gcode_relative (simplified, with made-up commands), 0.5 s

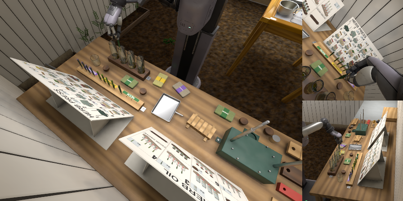R 495 -160 235, 1 1 -100, 100 0 1, 1, tips 13 32 105, 20 45 106, 5 46 105, -8 35 50. Base. Camera 863 277 652, -40 -28 -87, -58 82 0

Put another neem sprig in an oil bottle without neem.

G91 G1 X-21.2 Y-19.3 Z-8.9 A0.0 B0.0 C0.0 S0.0
